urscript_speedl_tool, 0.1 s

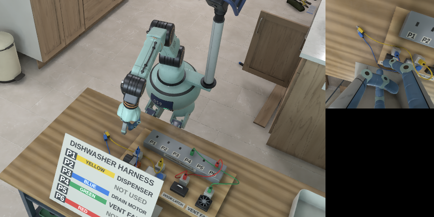R -55 1142 959, -11 99 2, 72 9 -68, 26, tips 0 28 102, 15 8 147, -15 8 146. Base. Camera 1333, 6 72 69, 100 -9 0

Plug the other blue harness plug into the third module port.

speedl(in_tool([-0.070, -0.147, 0.163, 0.86, 0.32, 0.78]), a=5)
rq_move(209)
set_thumb([0.000, 0.000, 0.000])
set_index([0.000, 0.000, 0.000])
set_middle([0.000, 0.000, 0.000])
set_base([0.000, 0.000, 0.00])
